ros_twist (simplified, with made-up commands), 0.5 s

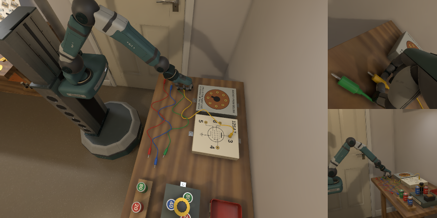R 656 28 796, 3 -3 -100, 100 6 3, 0, tips 18 35 105, 19 54 108, 7 44 71. Base. Camera 675 -560 1556, -13 50 -85, 98 17 -5

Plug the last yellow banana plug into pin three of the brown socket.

twist: {linear: {x: 0.029, y: -0.005, z: 0.081}, angular: {x: -0.12, y: -0.10, z: 0.16}}
gripper: {position: 0.000}
thumb: {thumb_x: 0.000, thumb_y: 0.000, thumb_z: 0.000}
index: {index_x: 0.000, index_y: 0.000, index_z: 0.000}
middle: {middle_x: 0.000, middle_y: 0.000, middle_z: -0.009}
cmd_vel: {linear: {x: 0.000, y: 0.000}, angular: {z: 0.000}}
